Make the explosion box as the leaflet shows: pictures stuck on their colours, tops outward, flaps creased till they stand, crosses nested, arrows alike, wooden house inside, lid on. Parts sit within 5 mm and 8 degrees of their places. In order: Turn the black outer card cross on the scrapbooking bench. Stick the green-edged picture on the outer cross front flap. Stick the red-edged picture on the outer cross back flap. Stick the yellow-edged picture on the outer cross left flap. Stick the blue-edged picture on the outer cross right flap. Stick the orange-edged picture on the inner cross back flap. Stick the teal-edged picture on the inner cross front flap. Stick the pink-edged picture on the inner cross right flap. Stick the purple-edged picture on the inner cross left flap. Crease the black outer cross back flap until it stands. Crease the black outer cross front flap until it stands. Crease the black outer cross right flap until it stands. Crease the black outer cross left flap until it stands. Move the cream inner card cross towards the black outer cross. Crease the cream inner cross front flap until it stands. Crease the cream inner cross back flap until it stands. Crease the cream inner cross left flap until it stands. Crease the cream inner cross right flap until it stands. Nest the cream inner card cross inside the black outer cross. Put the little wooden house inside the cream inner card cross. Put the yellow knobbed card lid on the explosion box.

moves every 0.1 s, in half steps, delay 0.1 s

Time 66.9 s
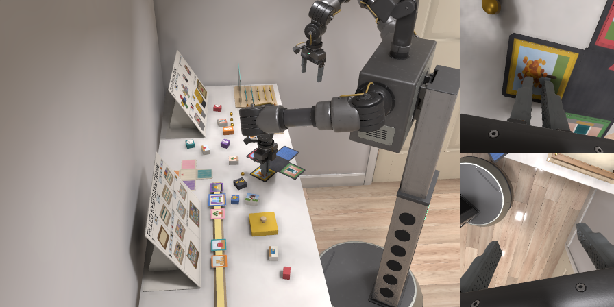C537 R587760726500600500447500585095e633670761 L532832649501600500564499577012e518732598

L500514500
L502514499
L502508499
L500504500
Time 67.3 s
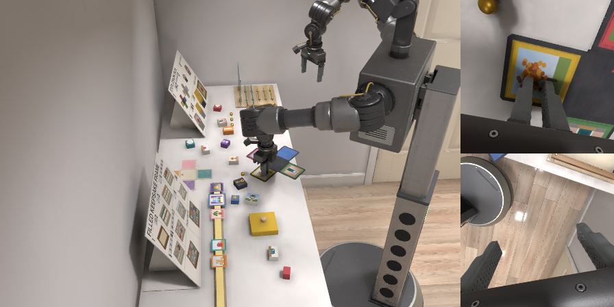C537 R587760726500600500447500585095e633670761 L532834649501600500564499577012e518734598

hold
L498498501
L494492506
L481492515
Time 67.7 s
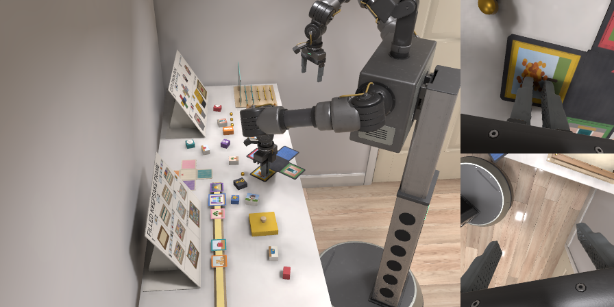C537 R587760726500600500447500585095e633670761 L532834649501600500564499577012e518734599

L472496523
L479504519
L493510508
L500510500
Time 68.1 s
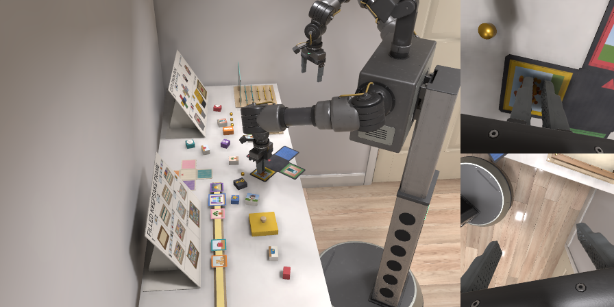C537 R587760726500600500447500585095e633670761 L528834653501600500564499577012e519733601

hold
hold
hold
L499482498
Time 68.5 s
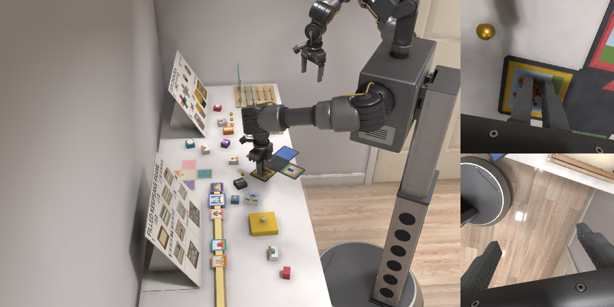C537 R587760726500600500447500585095e633670761 L528834653501600500564499577012e519733602

L499456498
L495422496500496500500e482444492
L491406489500486500540
L473420472500458500540
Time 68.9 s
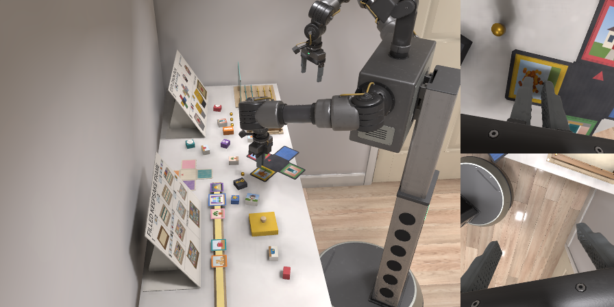C537 R587760726500600500447500585095e633670761 L527823652500600500562499578012e517727600

L450446453500430500540
L439476441499416498540
L435494438499412498535e484496435
L435500438499410498500e486486443
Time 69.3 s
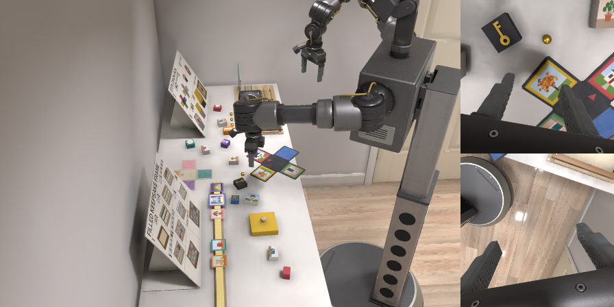C537 R587760726500600500447500585095e633670761 L517813643501600501518499598064e512721589

L437500442500412500500e489488444
L437498442498412501500
L439500441500412500500
L435500438500410500500
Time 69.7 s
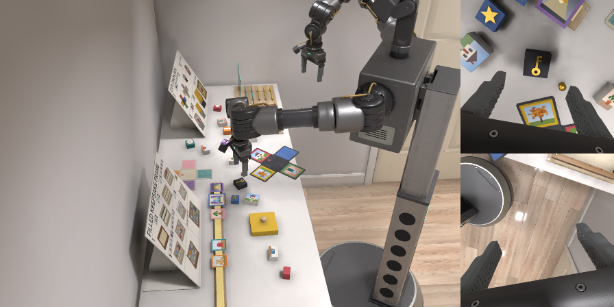C537 R587760726500600500447500585095e633670761 L504813630500600500455500589077e510719577

L435502438500412500500
L437500442500412500500
L440500442498414501500
L444500447498422501500
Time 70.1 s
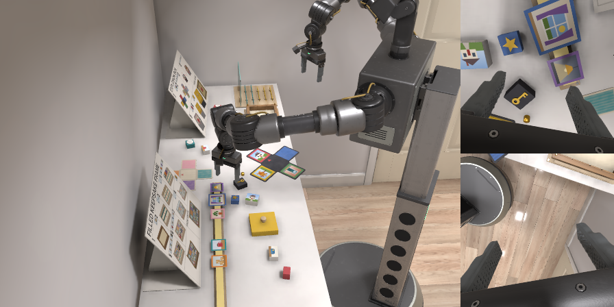C537 R587760726500600500447500585095e633670761 L490813618500600501410500544077e510721566

L451500454500432500500
L464500465500448500500
L474500475500466500500
L487500489499484503500
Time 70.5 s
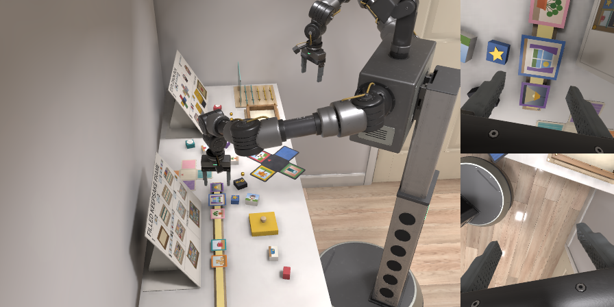C537 R587760726500600500447500585095e633670761 L481813609500600501400500501077e510723561

L496498498
L500498500500500500500
hold
L500500500500500500500
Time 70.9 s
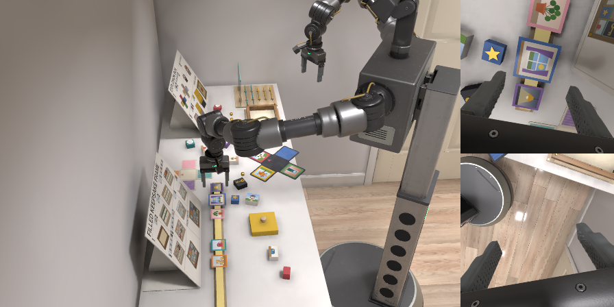C537 R587760726500600500447500585095e633670761 L480813608500600500400500497077e510723560

L501512502
L503534501e502512508
L504556500
L506568499499500498500
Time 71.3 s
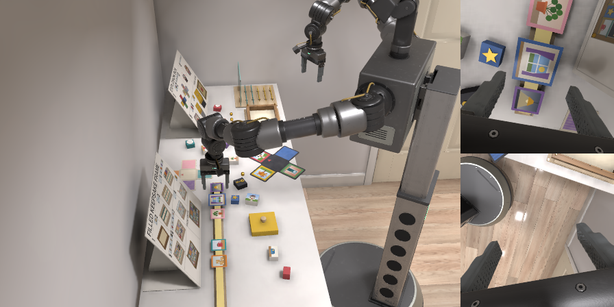C537 R587760726500600500447500585095e633670761 L480818608500600500400500497077e511724561

L503566498
L502556499
L500536500
L500516500
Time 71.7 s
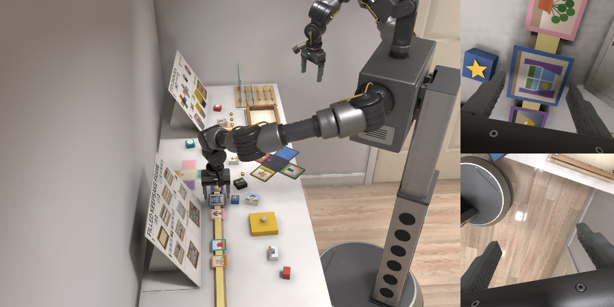C537 R587760726500600500447500585095e633670761 L481831608501600500400501497077e512732565

hold
hold
L502500499500500500490
hold
L500500500
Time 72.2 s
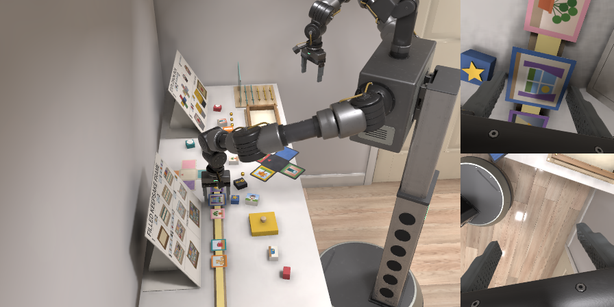C537 R587760726500600500447500585095e633670761 L481832608500600500400500497077e512733565

hold
hold
hold
L500502500
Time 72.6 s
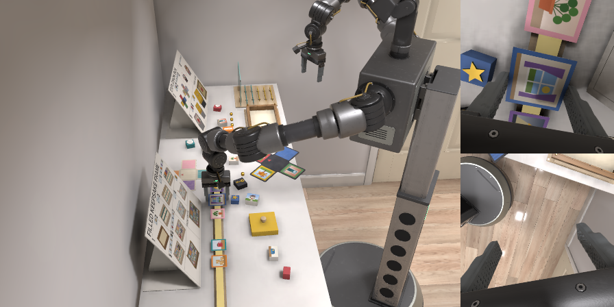C537 R587760726500600500447500585095e633670761 L481832608501600500400501497070e512733565

L500504500
L500506500
L500506500
L500504500
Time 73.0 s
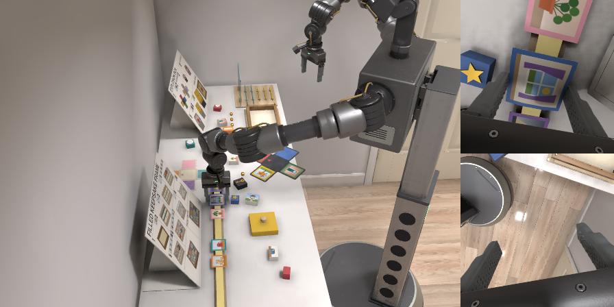C537 R587760726500600500447500585095e633670761 L481833608501600500400501497069e513734565

hold
hold
L500502500500500500491
hold
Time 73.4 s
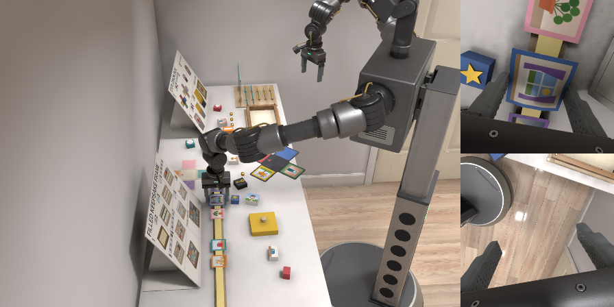C537 R587760726500600500447500585095e633670761 L481833608500600500400500497069e513734566

hold
hold
hold
hold
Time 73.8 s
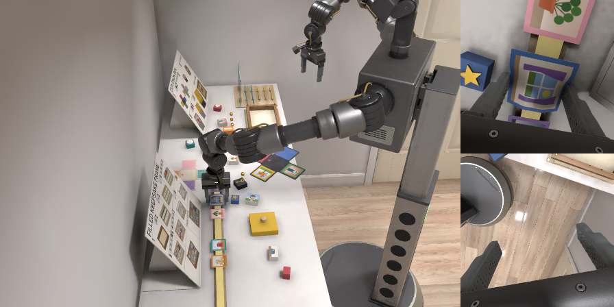C537 R587760726500600500447500585095e633670761 L481834608501600500400501497065e513734566

hold
hold
hold
hold
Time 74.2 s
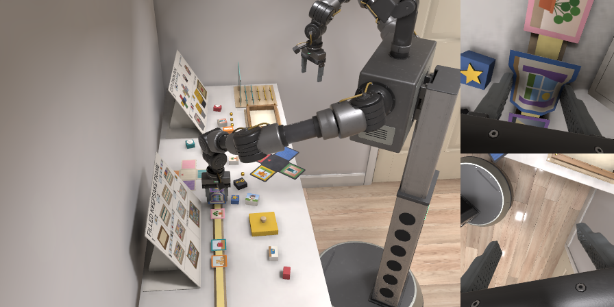C537 R587760726500600500447500585095e633670761 L481833608500600500400500497060e513734566

L500500500
L500498500500500500503
L500490500500500500508
L500468500
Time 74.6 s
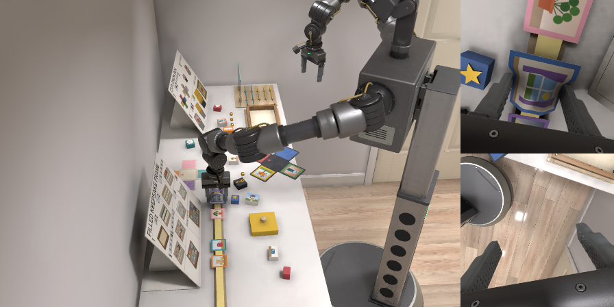C537 R587760726500600500447500585095e633670761 L481833608500600500400500497060e513734566

L505440504500504500500
L515414514500512500497
L535410533500530500500
L567436565500556500500e490450522
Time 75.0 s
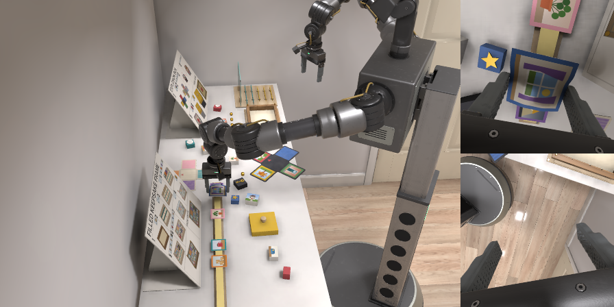C537 R587760726500600500447500585095e633670761 L483819610500600500400500503068e511728562

L593472587500574500500e492466555
L604492597499584498500e498480570
L603498600499586498500
L604500597499586498500
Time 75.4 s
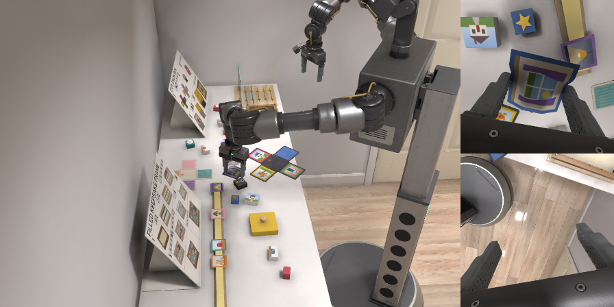C537 R587760726500600500447500585095e633670761 L502813628500600500416500554065e510720571

L605498599500586500503
L604500597500586500500
L602500598502586499500e530494609
L602500598502586499497
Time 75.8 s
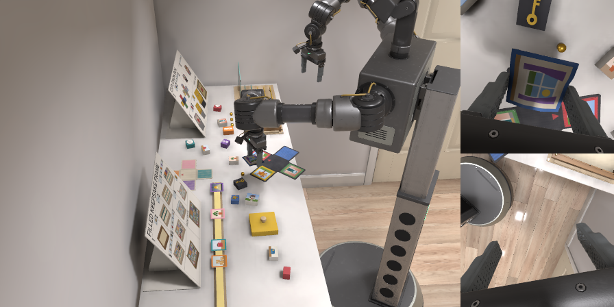C537 R587760726500600500447500585095e633670761 L523814648500600500463500593068e513720591

L604500597500584500500
L603500596500584500500
L600498595500584500500
L592498588500576500500
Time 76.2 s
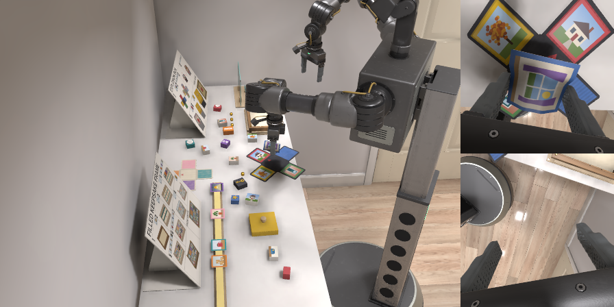C537 R587760726500600500447500585095e633670761 L544814669500600500524500597066e523719615

L578498573502564499500
L557500552502546499503
L535500533502530499500
L515500514500514500500
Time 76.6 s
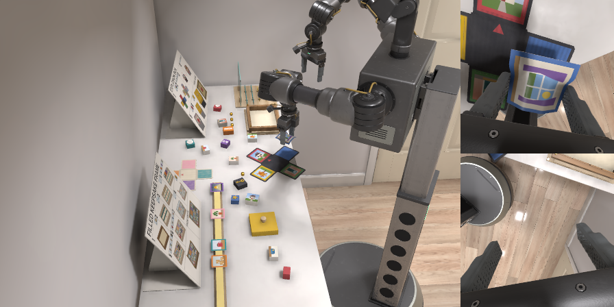C537 R587760726500600500447500585095e633670761 L559813683500600500561500579069e535718632

L502498503500504500497
L500500500
L500500500
hold
